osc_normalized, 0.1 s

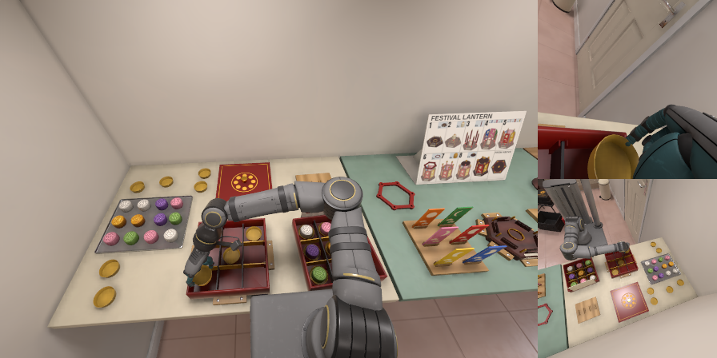R 254 331 76, -1 1 -100, -70 71 2, 35, tips 13 6 104, 13 72 105, 5 37 57. Base. Head -5 48. Camera 19 153 734, 67 -5 -74, -8 -100 0

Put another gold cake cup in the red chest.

[0.000, 0.000, -0.063, 0.000, 0.000, -0.007, 0.50, 0.000, 0.000, 0.000, 0.000, 0.000, 0.000, 0.000, 0.000, 0.000, 0.000, 0.000, 0.000, 0.000, 0.000]
